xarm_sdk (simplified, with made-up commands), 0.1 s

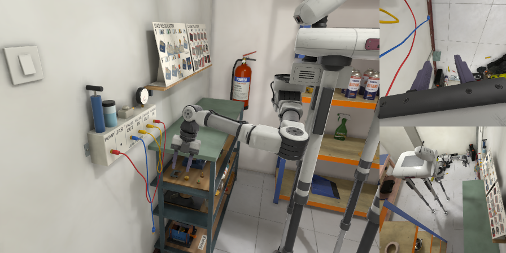R 584 364 870, 13 23 -97, -93 -30 -20, 46. Base. Camera 212 1122 1392, 37 -85 -38, -91 -41 1
arm.set_servo_cartesian([583.8, 364.5, 870.0, -168.5, 10.0, -70.1])
arm.set_gripper_position(358)
base.move(0.0, 0.0, 0.0)

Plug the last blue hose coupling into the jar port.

arm.set_servo_cartesian([586.8, 363.1, 838.7, -166.9, 14.3, -78.3])
base.move(-0.1, 0.0, 0.0)
